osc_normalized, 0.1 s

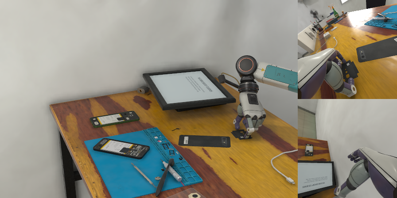R 541 13 493, 0 0 -100, 100 0 0, 93, tips 15 -10 122, 21 103 119, 4 105 123, -13 105 119, -28 101 98. L 323 267 2, 18 12 -98, 60 -80 1, 29, tips 15 -13 109, 16 -82 109, 7 -32 78, -8 -29 71, -17 -31 62. Camera 44 1599 692, 38 -84 -39, -91 -40 -2

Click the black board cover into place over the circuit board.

[0.000, 0.000, 0.000, 0.000, 0.000, 0.000, -1.00, 0.000, 0.000, 0.000, 0.000, 0.000, 0.000, 0.000, 0.000, 0.000, 0.000, 0.000, 0.000, 0.000, 0.000, 0.000, 0.000, 0.000, 0.019, 0.000, 0.000, 0.000, 0.70, 0.000, 0.000, 0.000, 0.000, 0.000, 0.000, 0.000, -0.006, -0.008, 0.000, 0.002, -0.006, 0.000, 0.000, 0.000]
